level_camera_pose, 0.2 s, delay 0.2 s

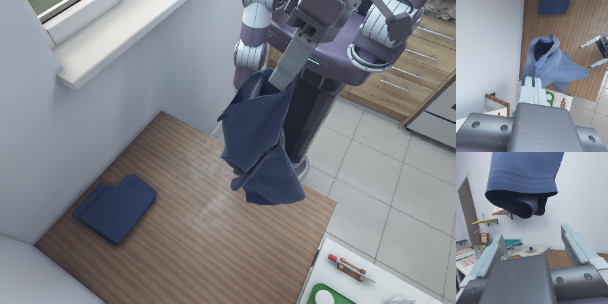R 90 712 393, 10 -38 -92, -99 1 -11, 94. L 90 290 301, -41 86 -30, 51 49 70, 3. Base. Camera 957, 2 86 51, 100 -3 0
R523678348510462408401501489094 L523573325459586470551549570003 B500500500

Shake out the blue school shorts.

R526678346499461408400502500094 L523572325459586470551549570003
